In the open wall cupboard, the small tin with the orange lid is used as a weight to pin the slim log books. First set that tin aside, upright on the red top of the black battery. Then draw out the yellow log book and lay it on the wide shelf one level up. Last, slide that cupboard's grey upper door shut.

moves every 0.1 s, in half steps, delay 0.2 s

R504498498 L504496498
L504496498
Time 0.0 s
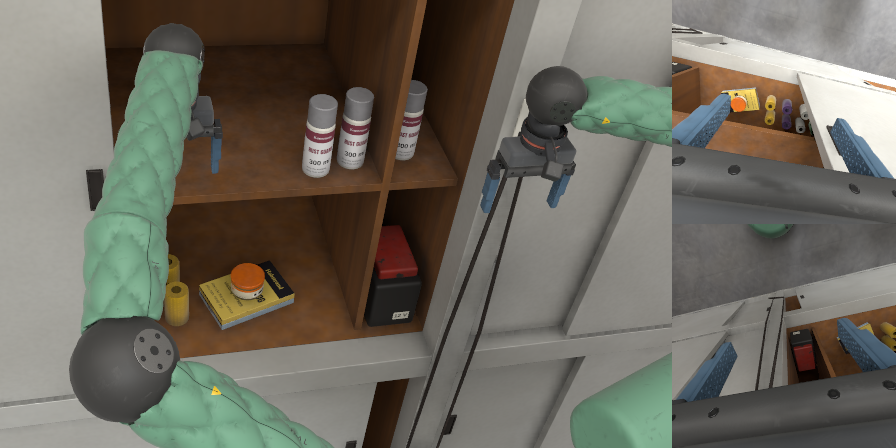C542 R600720508500600500403500476110e725685504 L458720510500600500403500476110e466688385

L499500494502502501500
L493506488502502504500
L484512480503504507500e493508496
L476518475505508508500e492510490
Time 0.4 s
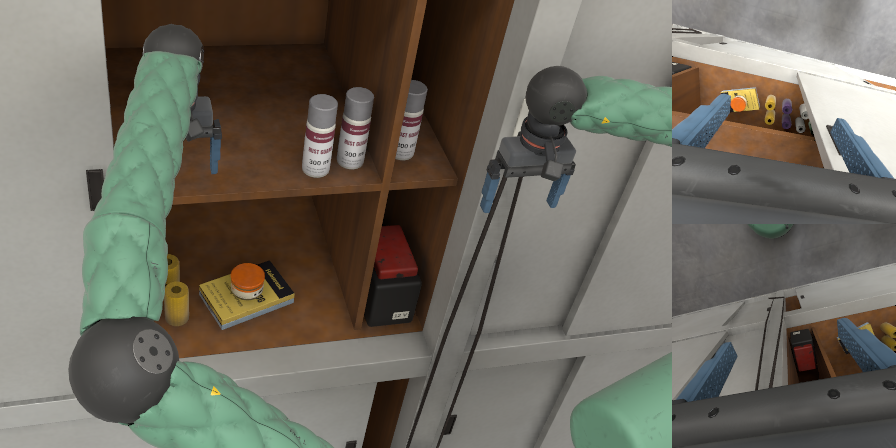C542 R600720508500600500403500476110e725685504 L458720510500600500403500477110e466688384

L469526471506510509500e488516481
L467532467507512512500e484522473
L463540465508514514500e480526468
L463546465509518515500e479532463
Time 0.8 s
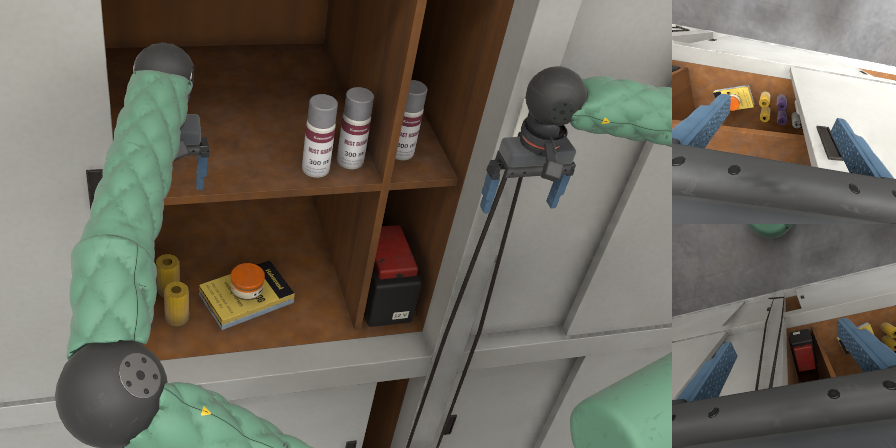C542 R600720508500600500403500476110e725685504 L452725505494600504402495482110e464691378

L461554464509520515500e476540459
L466556464510524518500e475544458
L471562467509526520500e473550457
L481566471510530521500e475554458
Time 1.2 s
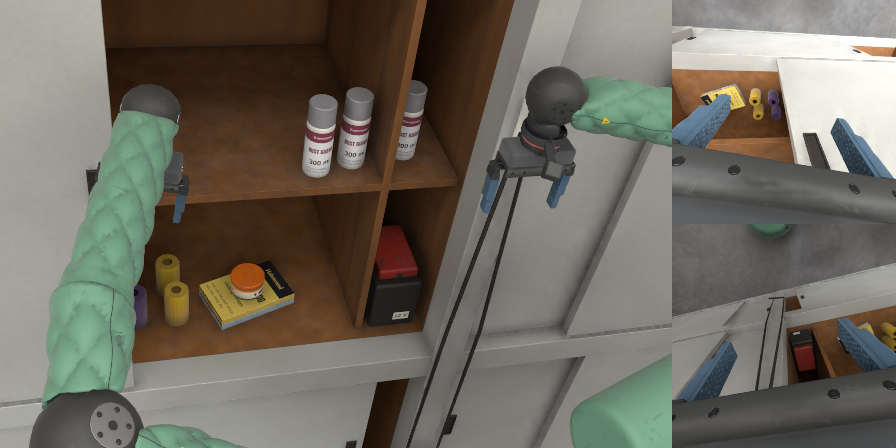C542 R600720508500600500403500476110e725685504 L443736498485598511401485494110e459698367

L489568476510532518500e474558462
L499568483512536519500e473562464
L508566491512536519500e474564469
L521562497512536519500e476564478
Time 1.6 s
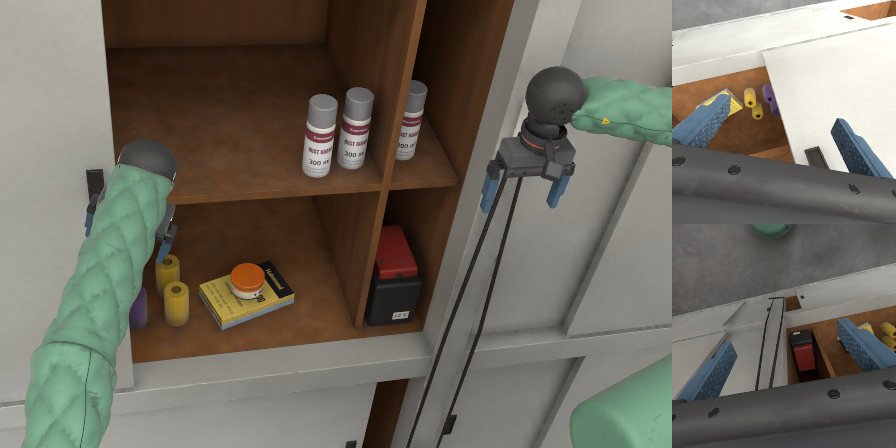C542 R600720508500600500403500476110e726685504 L439750493475594523405472514110e454710355

L531558503512538519500e477566483
L540554509512538519500e477564488
R506498499 L547548511512538519500
L552540512513536517500
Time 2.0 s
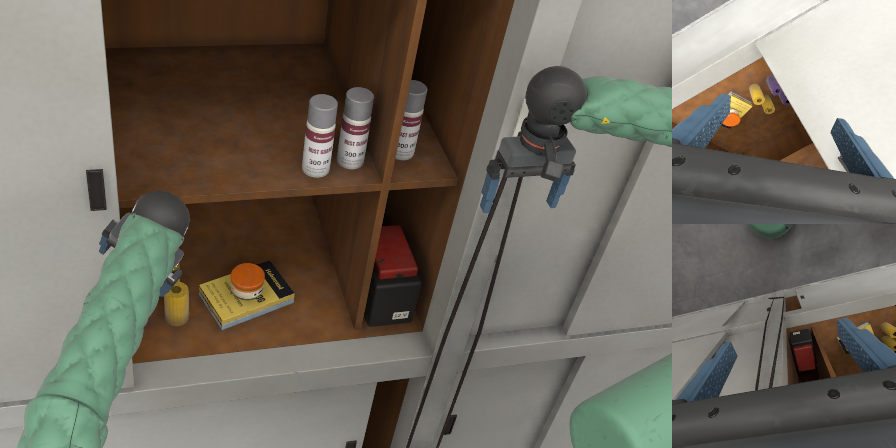C542 R600720508500600500403500476110e726685504 L443764494471588538417457535110e449724347

L555532514511532516500
L555526514512530515500e484552506
L554520513510528514500e485550509
L547516508510524511500e486550508
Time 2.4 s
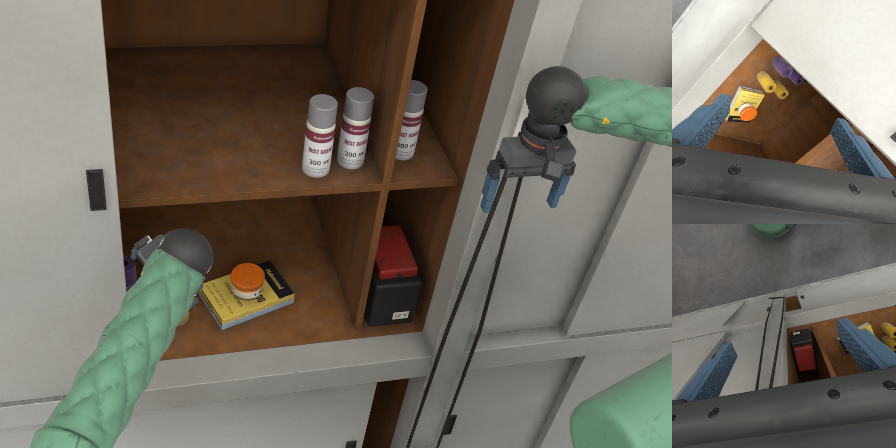C542 R600720508500600500403500476110e726685504 L453772497471581552434444550110e446736344

L538510508506518509500e487538513
L530506505506514506500e489534514
L519502500e490528512
L511498498502504501500
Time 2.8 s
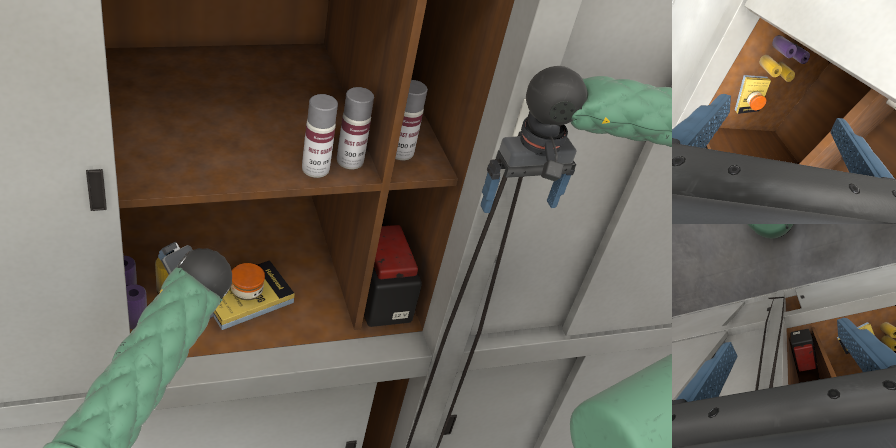C542 R600720508500600500403500476110e726685504 L461776500474575560446437556110e444743344

hold
hold
hold
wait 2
L505496496
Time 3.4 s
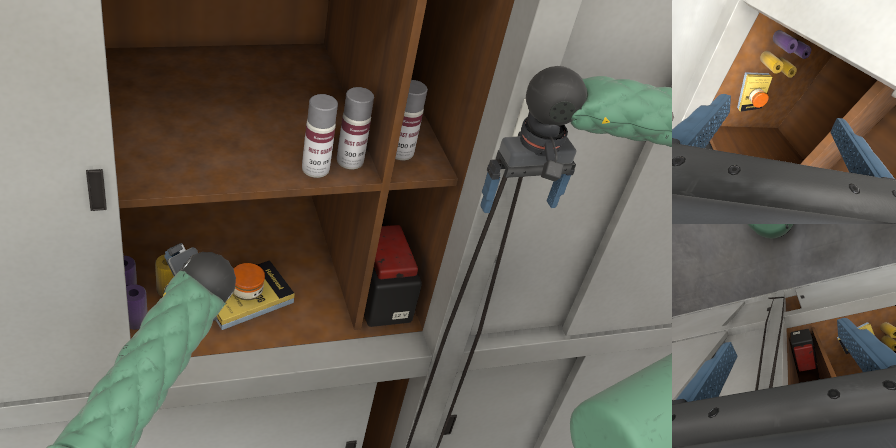C542 R600720508500600500403500476110e726685504 L462776500475575562448436556110e444745344

L506494494
hold
L504494493
hold
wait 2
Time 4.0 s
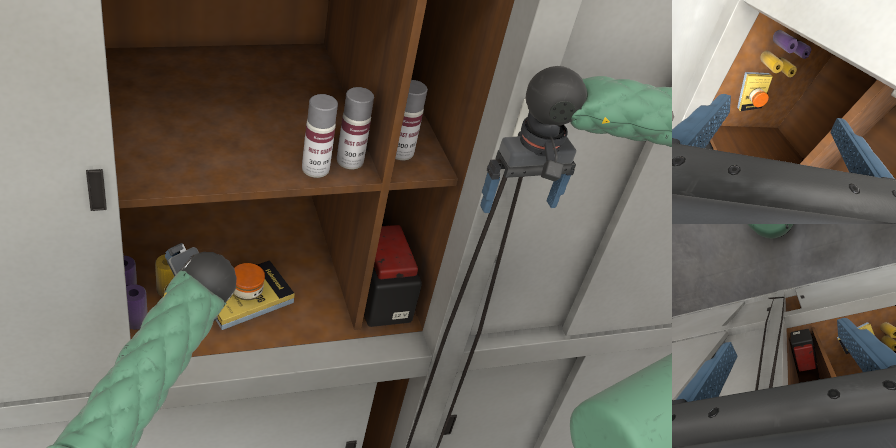C542 R600720508500600500403500476110e726685504 L463776500475575562448436556110e444744344

L501500498
L496504502501502503500
L488510507501504506500e488536516
L482518510500508507500e485548519
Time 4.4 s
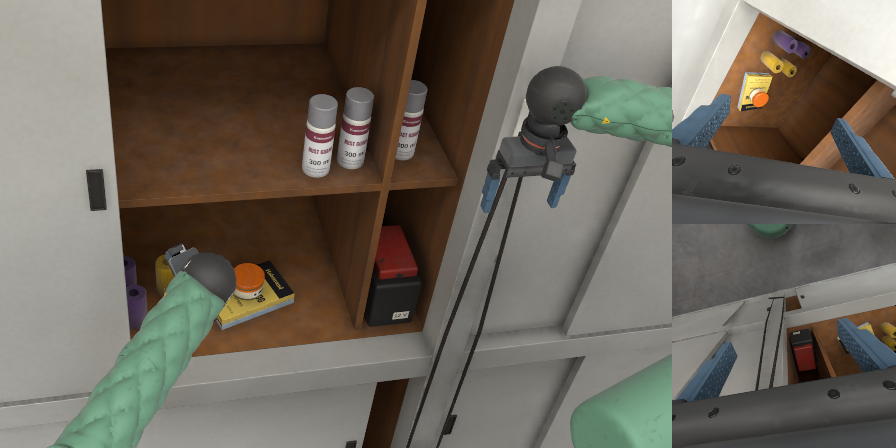C542 R600720508500600500403500476110e726685504 L463776500475575562448436557110e444744344

L477526514499510509500e483558523
L474532519498512511500e481566526
L471542524500514512500e481578530
L469548530500518514500e481586533
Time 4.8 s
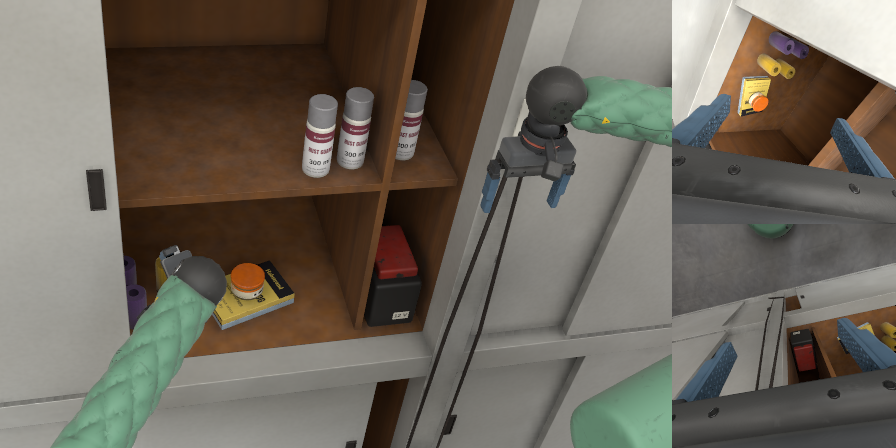C542 R600720508500600500403500476110e726685504 L458781503475573563455433560110e443749345

L472556537498520518500e481590540
L473564542496522521500e482594550
L477572547495524523500e486600552
L485578554497526524500e487604561
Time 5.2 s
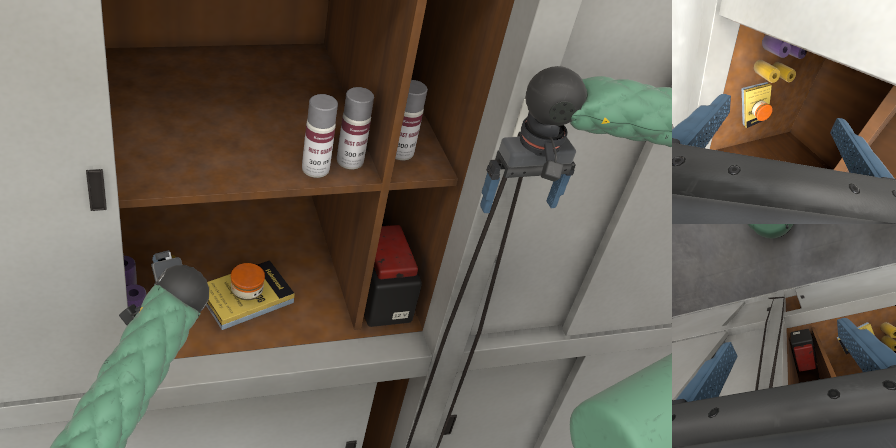C542 R600720508500600500403500476110e726685504 L451792510476572565471430565110e440761349

L492582561496528526500e490600567
L500584567493530529500e495598575
L509588575493534533500e498598584
L522592581493536533500e502590589
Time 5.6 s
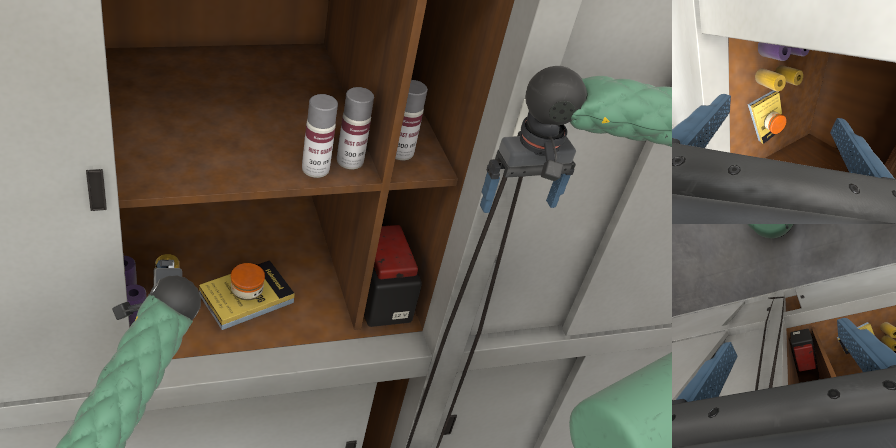C542 R600720508500600500403500476110e726685504 L447809522477570567495430571110e437778359

L529586580495536535500e507582590
L541584585492538538500e511578595
L549580583492538538500e514568597
L556574583492538538500e518560599
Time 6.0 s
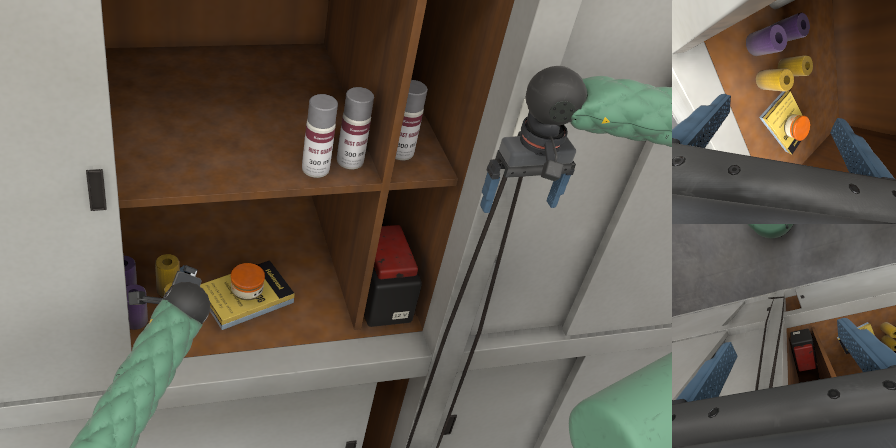C542 R600720508500600500403500476110e726685504 L451828539478569569531437572110e438794375

L563570583493540541500e522558599
L567562581493538541500e525550599
L569556577494538539500e526540597
L568548569495536537500e526532590
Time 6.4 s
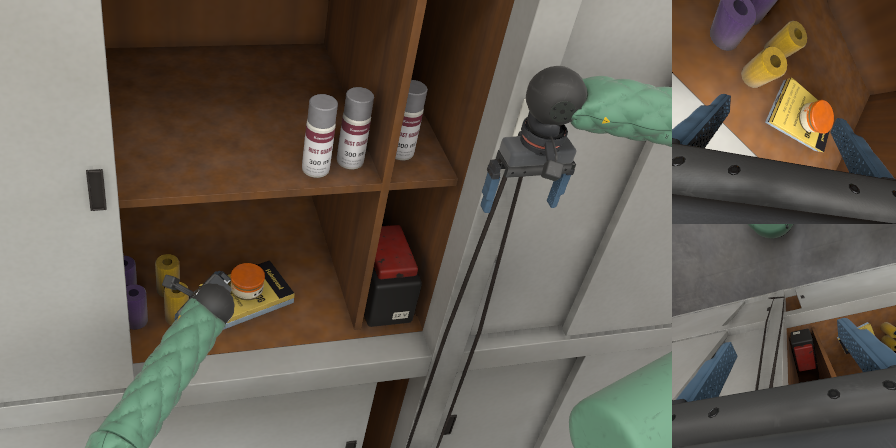C542 R600720508500600500403500476110e726685504 L463844557479567571565455561110e440806393

L566540563496534536500e527528584
L564532555497530531500e528522579
L560526550498528529500e527518574
L555522544497524527500e525516565
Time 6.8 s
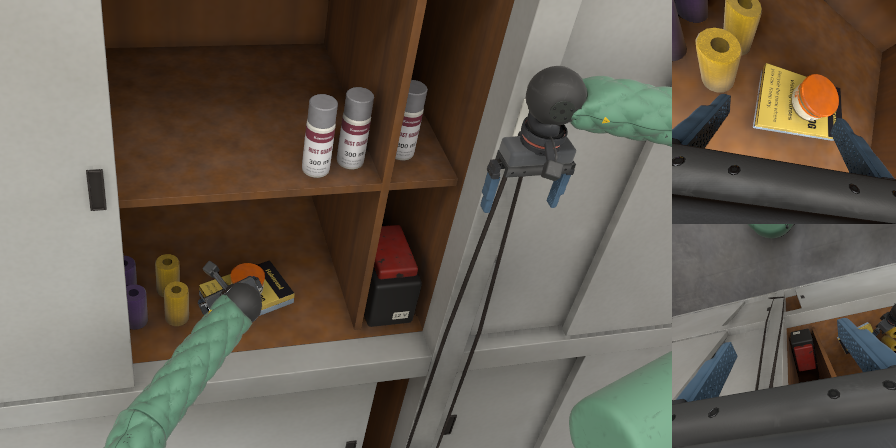C542 R600720508500600500403500476110e726685504 L476855572480564574587477543110e445812409

L546516536498520522500e525514558
L538512526498516518500e521510549
L529508518500512514500e515506536
L519504512501508510500
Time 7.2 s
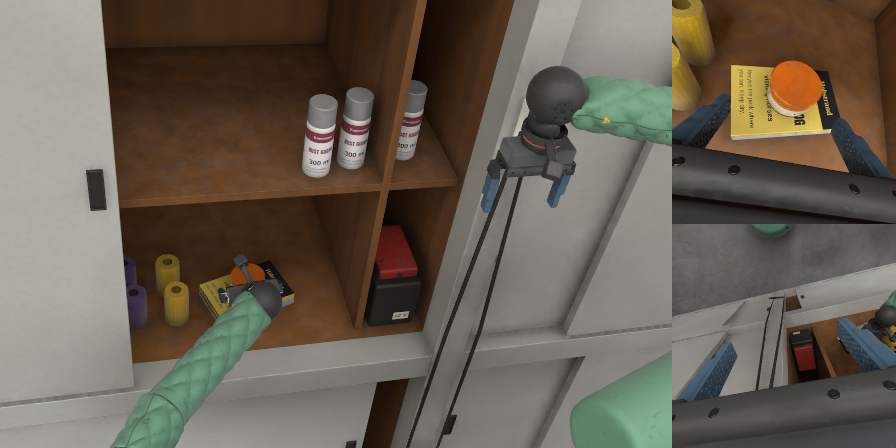C542 R600720508500600500403500476110e726684504 L486860581481563576596494529110e449814421

L511498505
hold
hold
hold
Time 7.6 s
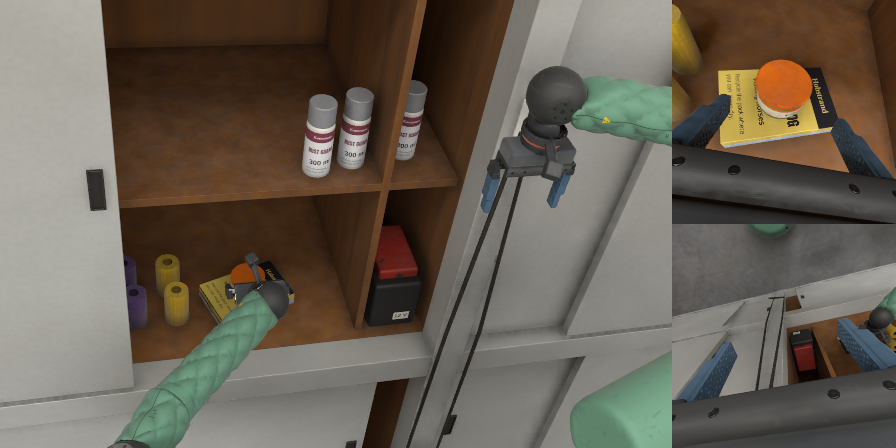C542 R600720508500600500403500476110e725684504 L489861583481561577597500524110e450814424

hold
hold
L503496499
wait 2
L502496501
L500502507
L498510515
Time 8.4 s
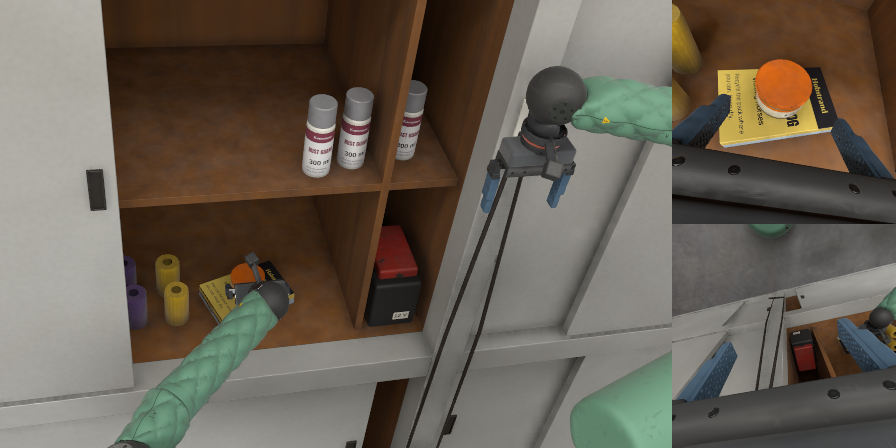C542 R600720508500600500403500476110e725684504 L489861583481561577597500524110e450814425

L494522527
L490532541
L491540548
L489540550
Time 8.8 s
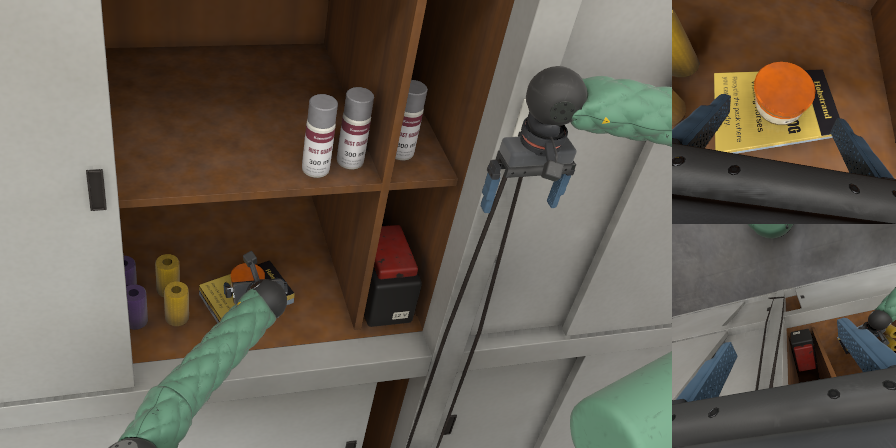C542 R600720508500600500403500476110e725684504 L487865588481561577597500524110e452815427

L489538550
L489534547
L493526533
L496516521
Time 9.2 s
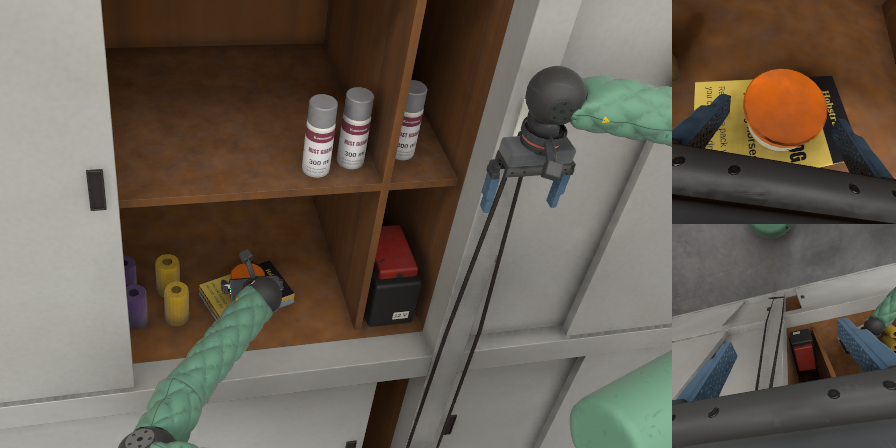C542 R600720509500600500403500476110e725684504 L485874599481562577597500524110e457820435

L499506509
hold
hold
L504496498500500500460
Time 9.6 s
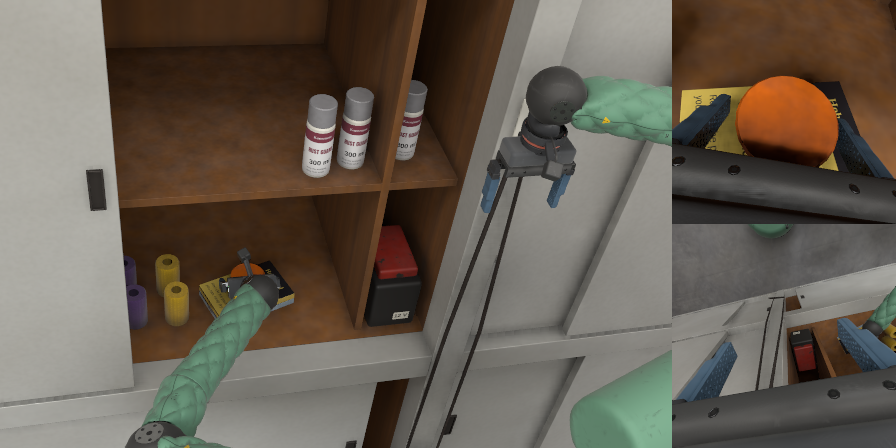C542 R600720508500600500403500476110e725684504 L483878603481561577597500524110e460822440

L503496499500500500460
L503496499500500500460
L504496498500500500460
L504496498500500500490
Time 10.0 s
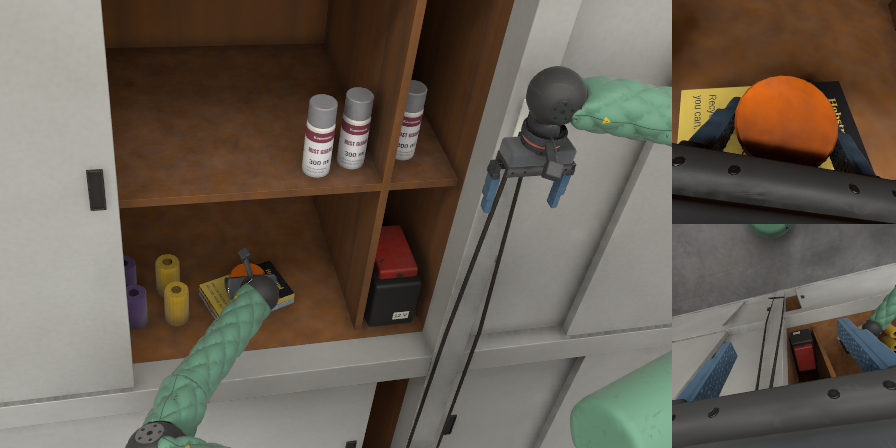C542 R600720508500600500403500476110e725684504 L483878603481561577597500524079e460822440

L504496498500500500490
L504496498500500500490
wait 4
L504482493
L508468484
L524452470
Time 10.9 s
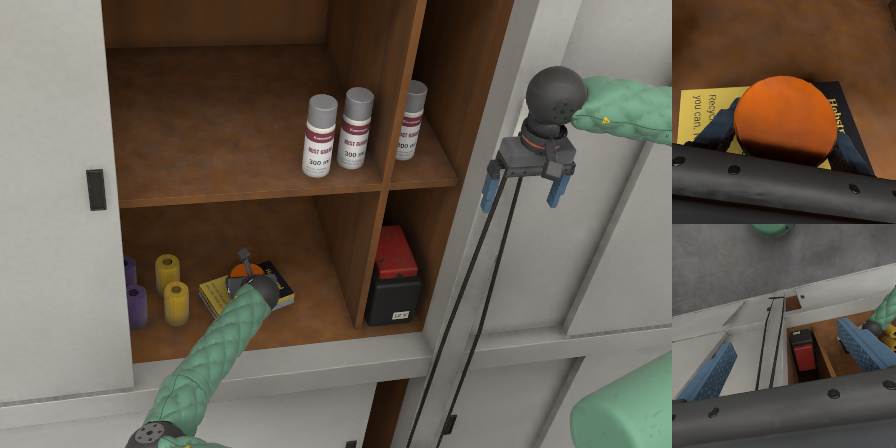C542 R600720508500600500403500476110e725684504 L483878603481561577597500524079e460822440

L544448457
L566450445
L581454436
L588458433
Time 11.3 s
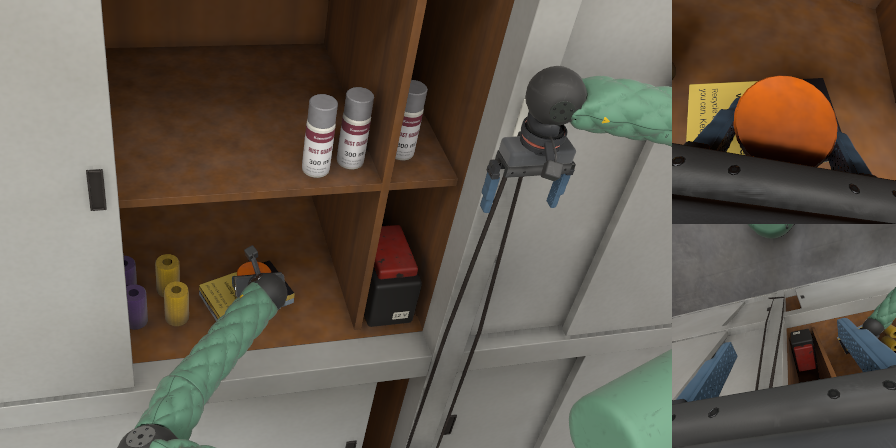C542 R600720508500600500403500476110e726684504 L489869597481561577597500524079e457819436

L588458435
L587458434
L586460436
L587460437
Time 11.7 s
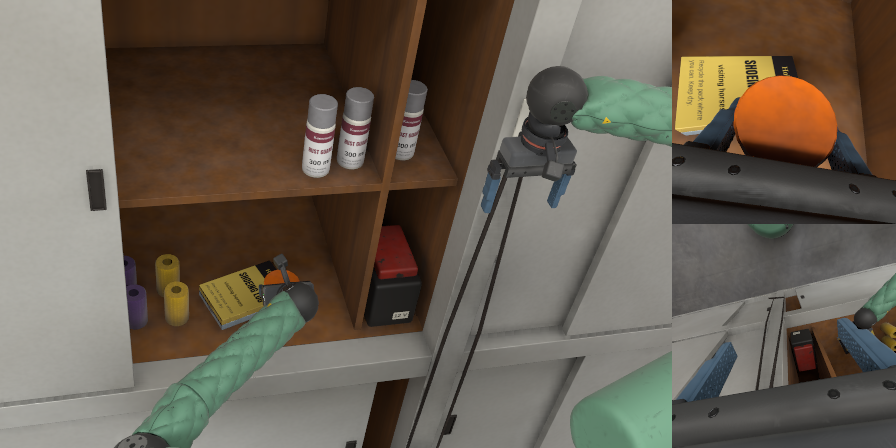C542 R600720508500600500403500476110e726684504 L507861583481561577597500524079e455818432

L591460439
L592460449
L594462460
L598462472
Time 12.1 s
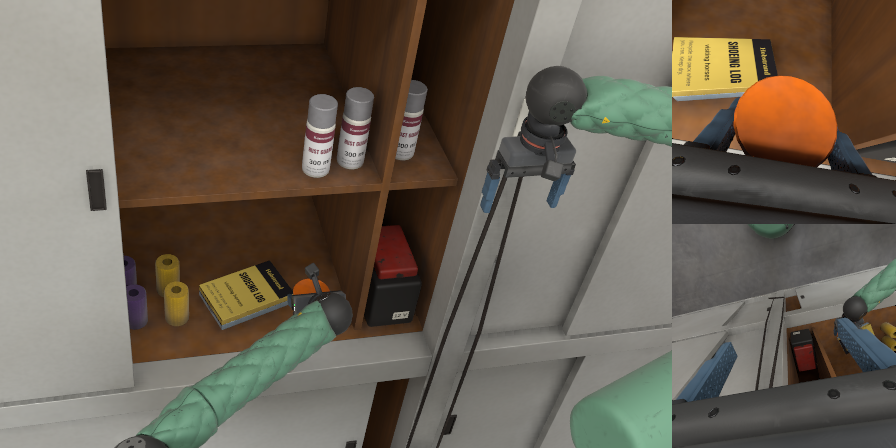C542 R600720508500600500403500476110e725684504 L524854571481561577597500524079e454819430

L601462483
L601464498
L602466508
L606464515
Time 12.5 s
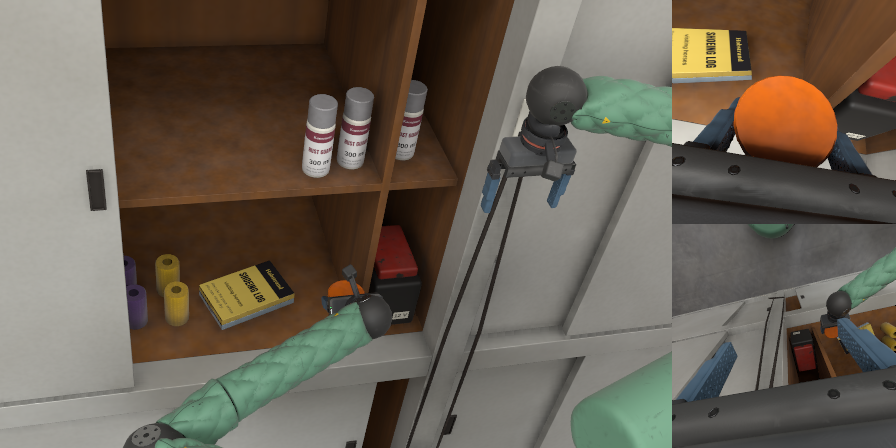C542 R600720508500600500403500476110e725684504 L543846566481562577597500524079e459821439

L606464523
L609464527
L604468526
L580474520
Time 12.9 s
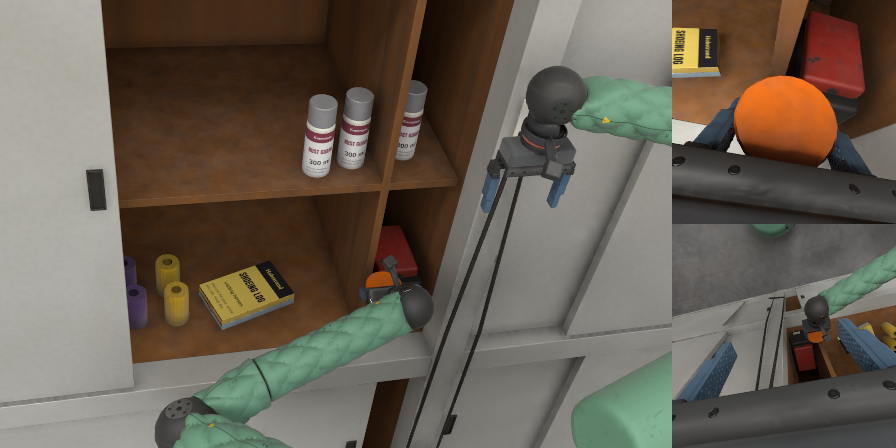C542 R600720508500600500403500476110e725684504 L564840571481562577597500524079e471823455

L556480512
L526488504
hold
hold
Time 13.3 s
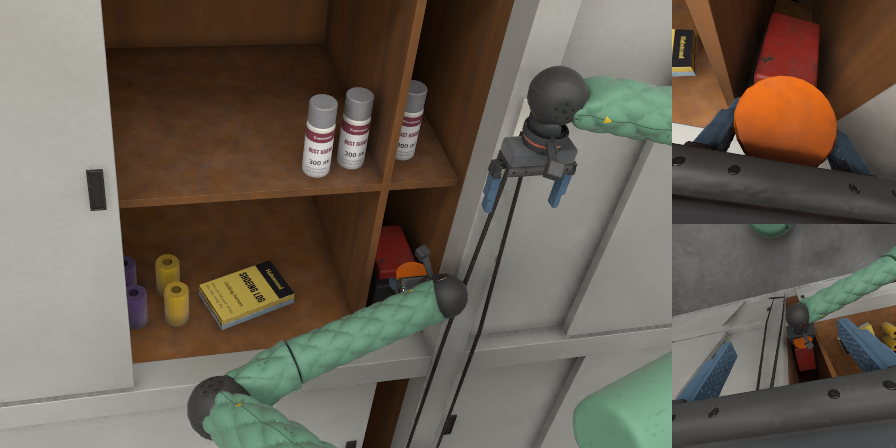C542 R601720509500600500403500476110e725684504 L579836575481562576597500524079e483824468

L500496496
L500496500
L499498513
L492498531
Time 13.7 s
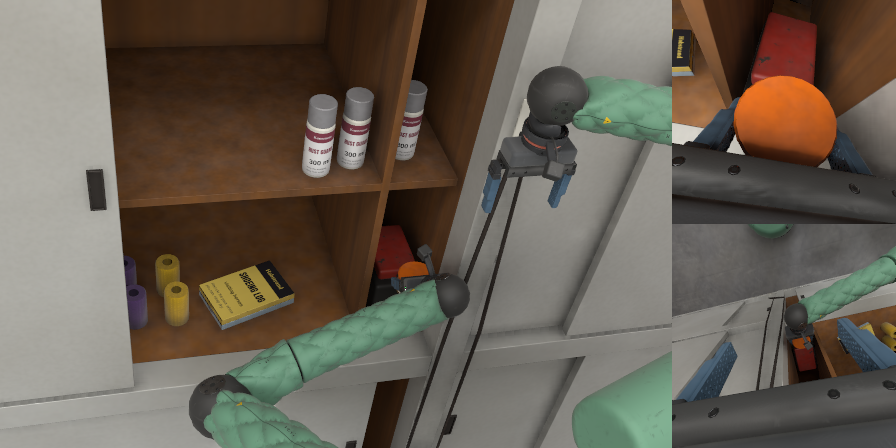C542 R600720508500600500403500476110e725684504 L579836575481561577597500524079e483824469

L485498557
L477498580
L473498594
L473498599
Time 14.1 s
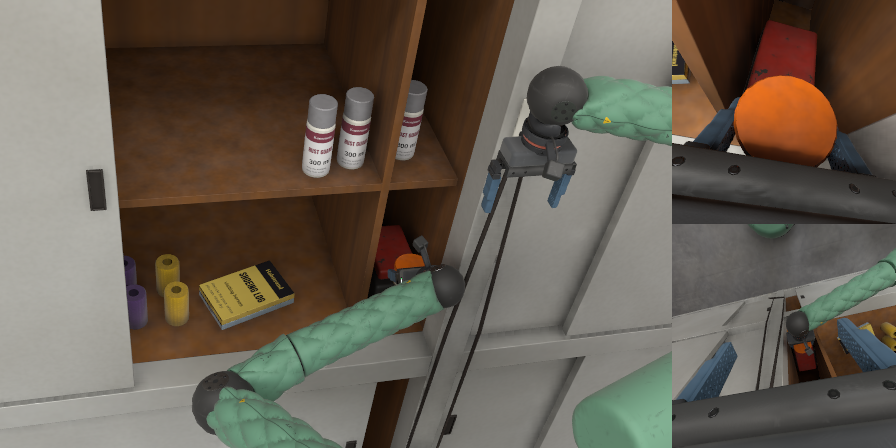C542 R601720508500600500403500476110e725684504 L577837584481562576597500524079e485823471

L476502589
L481504575
L488510549
L492514528
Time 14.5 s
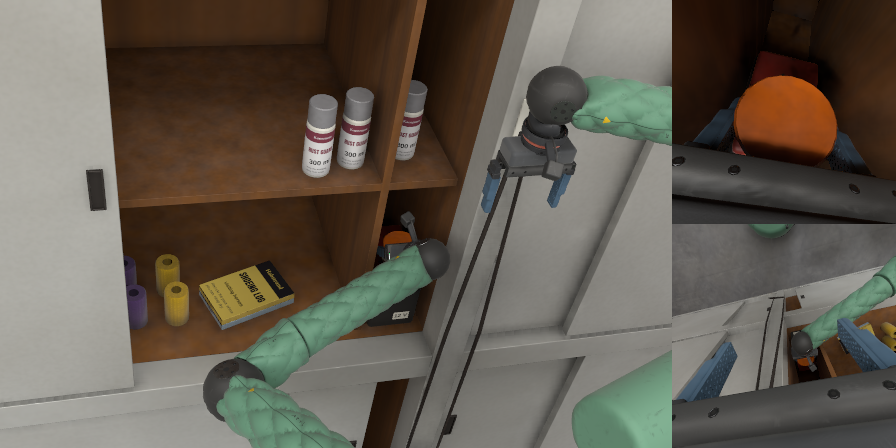C542 R600720509500600500403500476110e725684504 L571838603481562576597500524079e489820476

L496514510
L498508503
L500502500
hold
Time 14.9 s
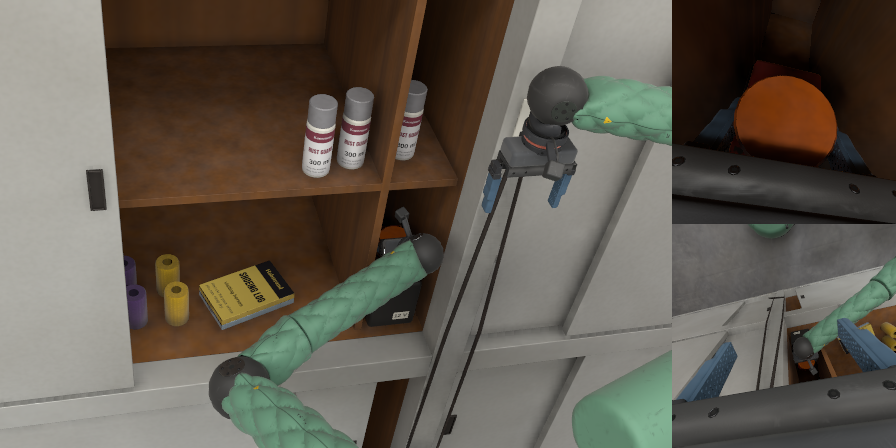C542 R601720508500600500403500476110e725684504 L569841609481562577597500524079e491821478

hold
L501500498500500500516
hold
hold
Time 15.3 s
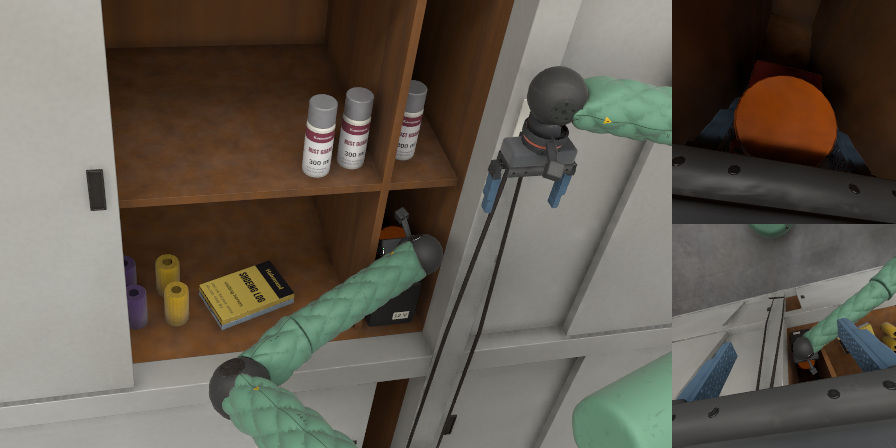C542 R601720508500600500403500476110e725684504 L569842609481561577597500524079e491821478

hold
L504494490
L506492475
L512488455
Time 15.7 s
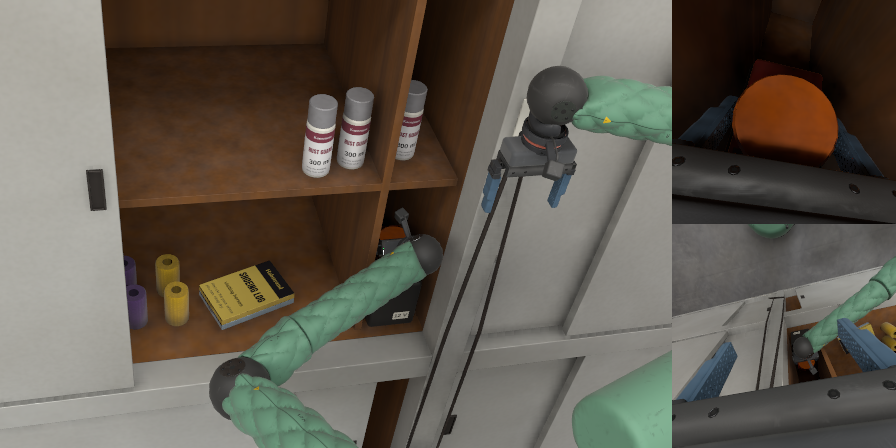C542 R601720509500600500403500476110e725684504 L569842610481562577597500524095e491821478

L516486430
L520482413
L522482405
L525482405
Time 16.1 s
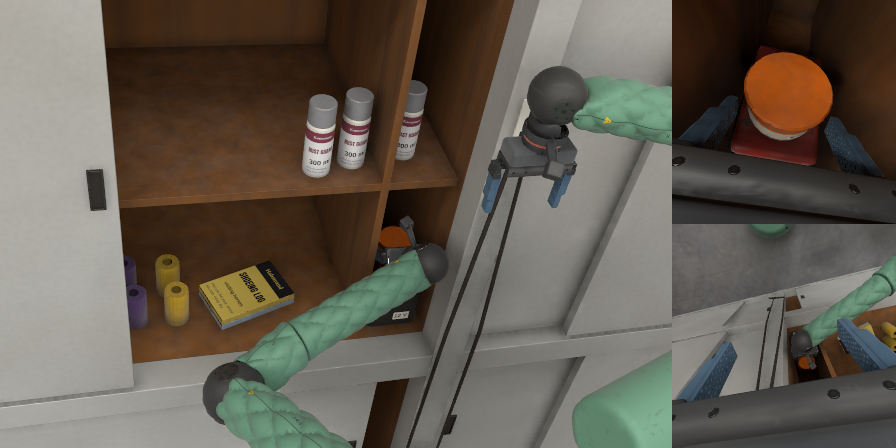C542 R601720508500600500403500476110e725684504 L572840599481561577597500524095e489821475

L523482408
L520484420
L514488445
L509494468
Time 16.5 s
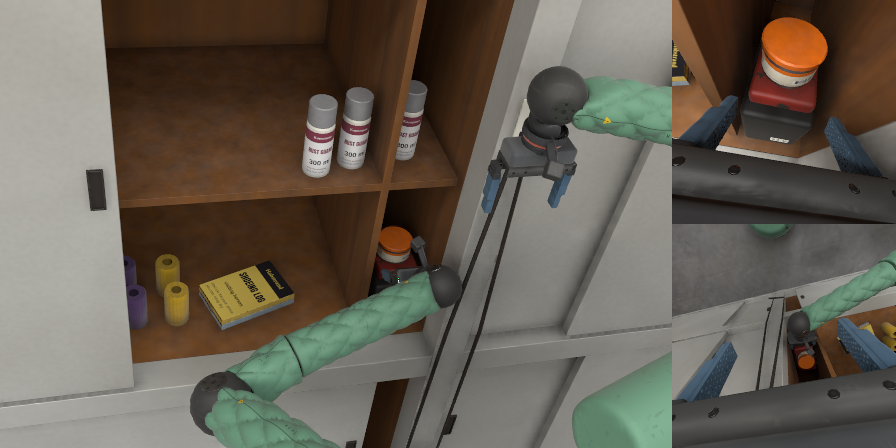C542 R600720508500600500403500476110e725684504 L577837580481561577597499524095e484823470

hold
hold
hold
L502496497
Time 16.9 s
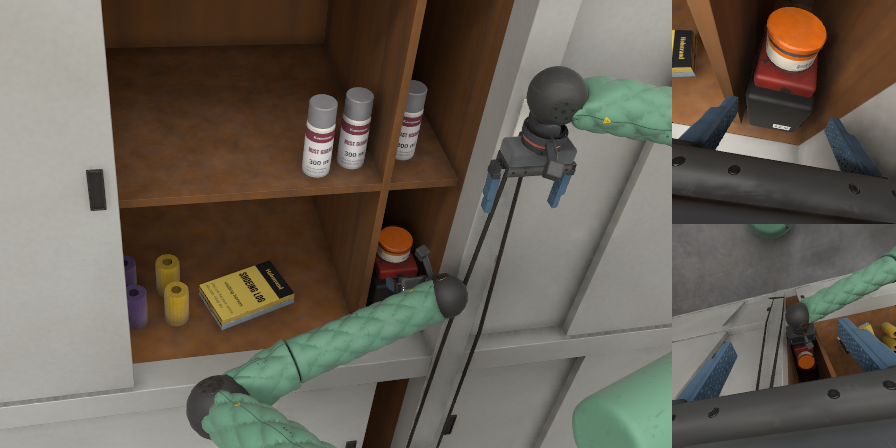C542 R600720508500600500403500476110e725684504 L578836575481561577597500524095e482823468

L496496495499498497500
L485496490499494494500
L466500486500488488500
L448500481503480481500
L433502479503476476506
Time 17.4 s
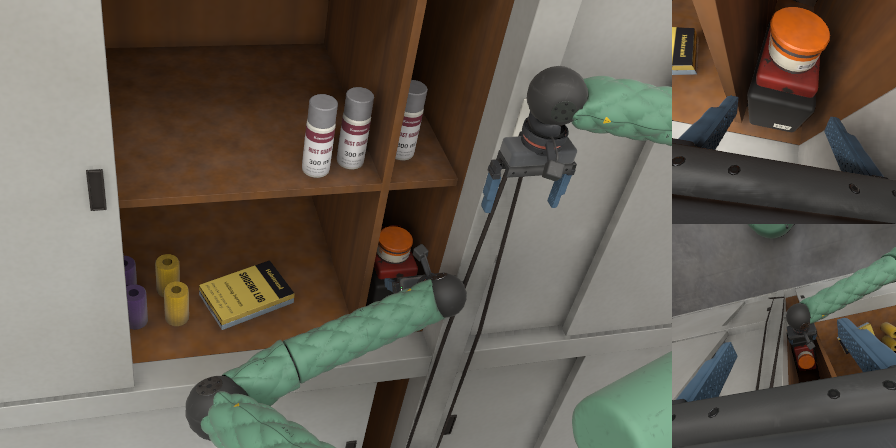C542 R601720508500600500403500476110e725684504 L577836574481562576597498526095e482823467

L430500477503474473500
L426502474503472473500
L428502475503472473500
L430502477504474474505
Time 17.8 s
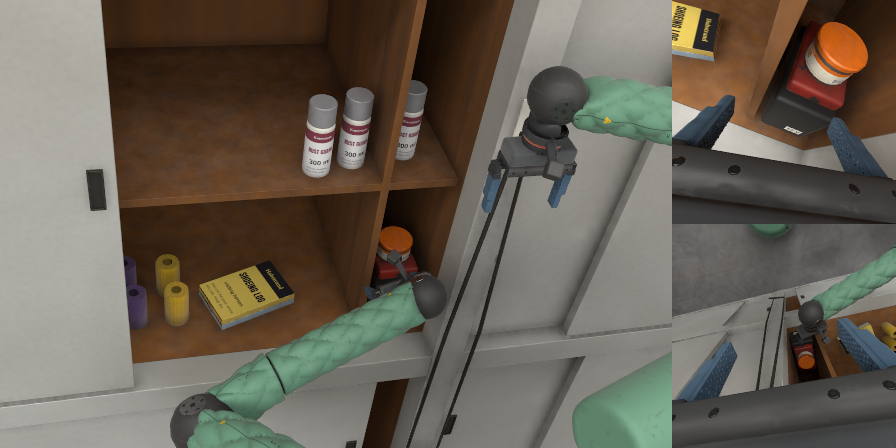C542 R601720508500600500403500476110e725684504 L564837570479564574590483540101e475827458

L428502475504472474500e477524447
L432502480503472476504
L430504487502472475500
L431504496502472475500
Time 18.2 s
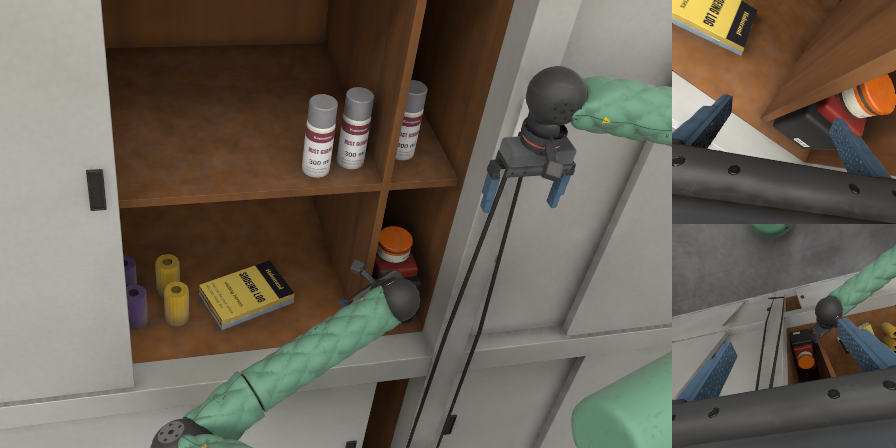C542 R600720508500600500403500476110e725684504 L549837566478566572576465555106e469831447

L430504505503470476500
L435506516503470476500
L433508526502470478500
L435510535502470478500
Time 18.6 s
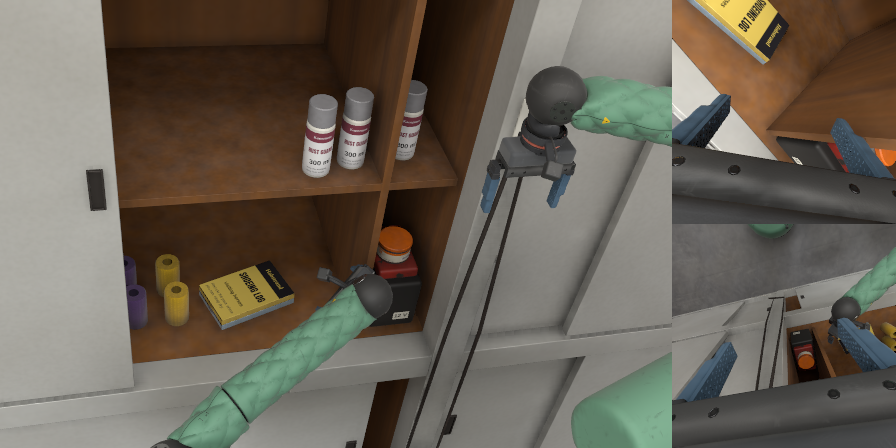C542 R600720508500600500403500476110e725684504 L535839565476569568556453568110e465833438

L437510543502470478500
L436510549502470478500
L436510552501470479500
L438510553503470481500
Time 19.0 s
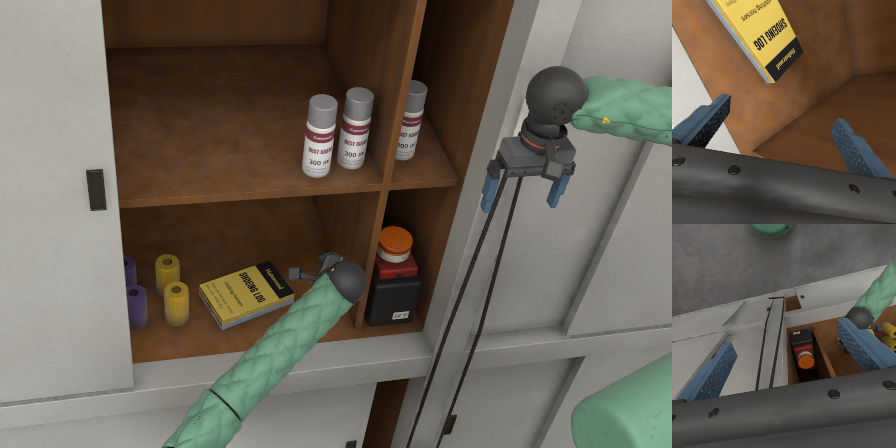C542 R600720508500600500403500476110e725684504 L520842572473572564531444577110e466836437

L438508553503470481500
L438510553503470481500
L437510555503468481500
L435510554503468481500
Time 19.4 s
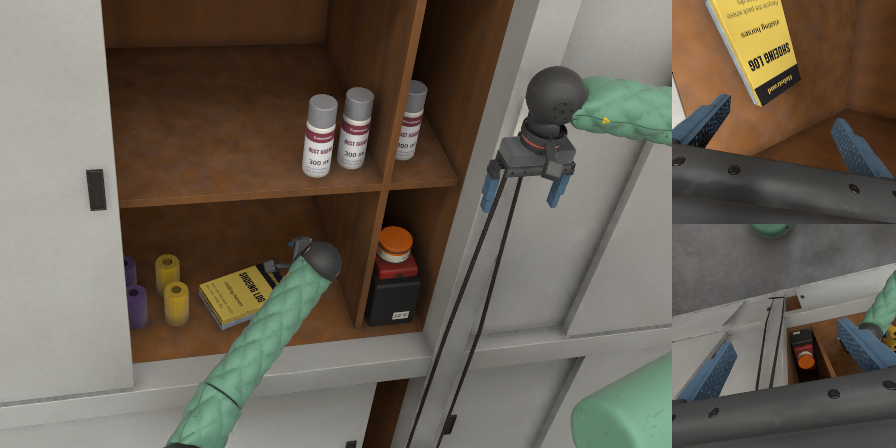C542 R600720508500600500403500476110e725684504 L507845583471576558505440580110e470838441

L437508555503468481500
L438508553505468482500
L438508553504466483500
L446508544502470485500
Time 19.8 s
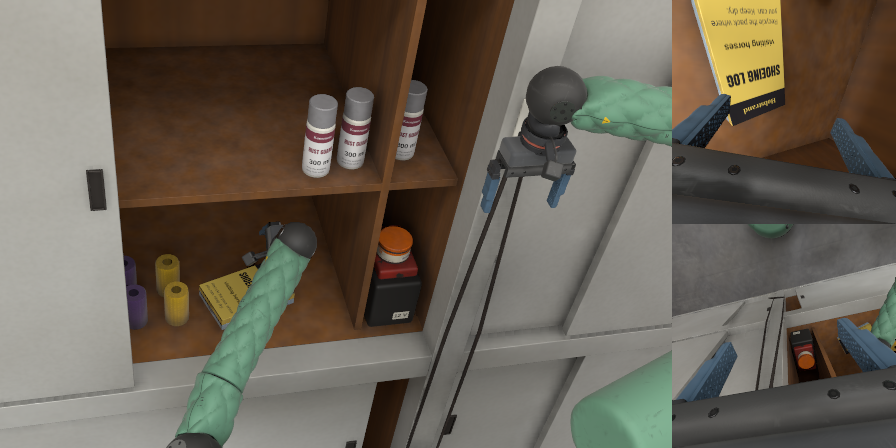C542 R600720508500600500403500476110e725684504 L493848594470579553479440577110e475839448

L462502533502478489500
L482500517503488495500
L493496507
L498494499
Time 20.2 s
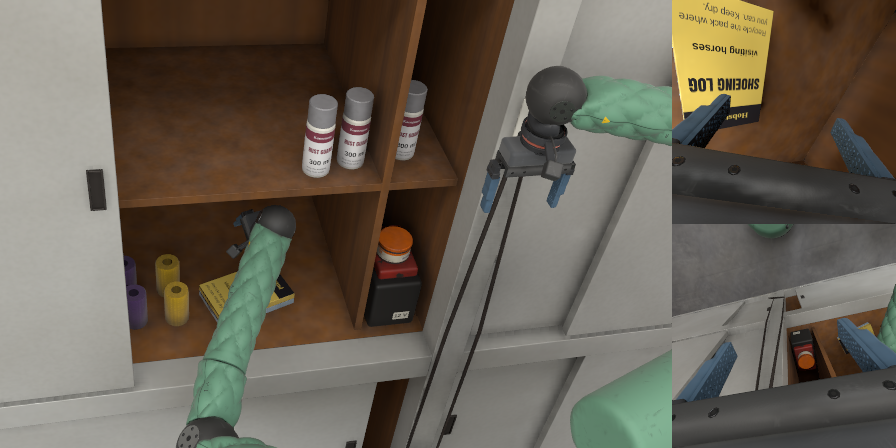C542 R600720508500600500403500476110e725684504 L482851604469582548457443570110e480838456

hold
L502494497500500500500
L498502506
L491510518
